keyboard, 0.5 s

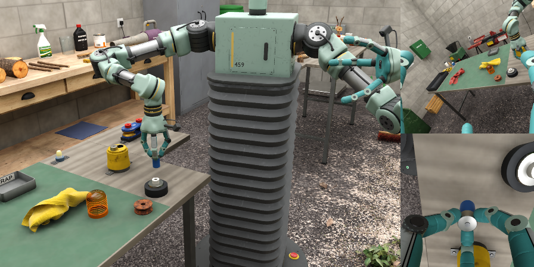R -163 579 1231, 0 100 0, -84 0 -54, 20, tips 0 -17 146, 15 9 146, -16 9 147. L 349 221 954, -100 7 5, 5 6 100, 142, tips 0 82 147, 71 -41 147, -71 -41 147. Base. Camera 661, -1 38 93, 100 2 0

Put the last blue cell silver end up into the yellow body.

R> a62 r32 w30 e42 x15
